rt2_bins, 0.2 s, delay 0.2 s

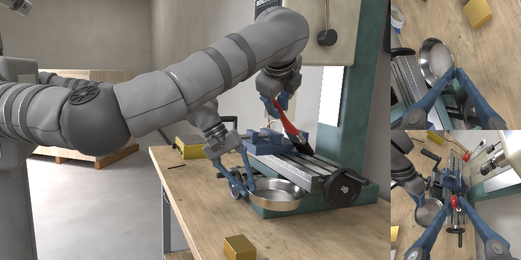R 720 -301 325, 45 64 -62, 74 13 67, 13. L 669 -267 101, 44 -33 -84, -67 50 -55, 4. Camera 320 -916 418, 28 94 -21, 96 -29 1

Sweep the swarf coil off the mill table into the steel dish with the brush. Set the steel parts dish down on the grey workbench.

0 123 145 122 131 126 117 255 128 128 128 128 128 128 255
